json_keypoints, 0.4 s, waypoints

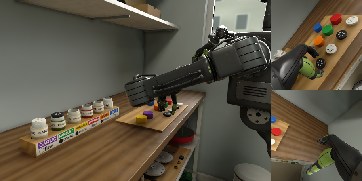R 453 -369 255, 0 -1 -100, 100 0 0, 96, tips 15 -12 123, 21 106 124, 4 106 125, -13 107 122, -28 104 102. L 406 44 41, -1 0 -100, -99 10 1, 51, tips 15 -14 124, 24 -79 125, 7 -80 125, -10 -40 66, -21 -39 59. Base. Camera -132 811 333, 69 -69 -21, -70 -71 2
{"right": {"points": [453.1, -368.4, 375.2, 394.7, -369.1, 255.4, 510.7, -369.0, 254.9], "thumb": [15.0, -12.0, 123.1], "index": [21.1, 105.6, 124.2], "middle": [3.9, 106.3, 125.3], "ring": [-12.5, 106.7, 121.6], "little": [-28.1, 104.4, 102.2]}, "left": {"points": [406.2, 44.3, 160.7, 370.3, 48.1, 40.8, 440.9, 40.7, 40.5], "thumb": [15.2, -13.7, 124.2], "index": [24.2, -79.3, 125.0], "middle": [6.6, -80.3, 125.2], "ring": [-9.9, -40.2, 65.7], "little": [-21.4, -39.3, 59.4]}, "base": [0.0, 0.0, 0.000]}

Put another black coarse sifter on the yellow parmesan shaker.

{"right": {"points": [453.1, -368.2, 375.2, 394.7, -369.0, 255.4, 510.7, -368.9, 255.0]}, "left": {"points": [405.2, 44.0, 148.3, 375.8, 47.2, 28.4, 433.7, 41.1, 28.2], "thumb": [15.2, -19.9, 124.3], "index": [24.2, -72.9, 125.0], "middle": [6.6, -71.9, 125.2], "ring": [-9.9, -40.3, 65.4], "little": [-21.1, -39.2, 59.3]}}
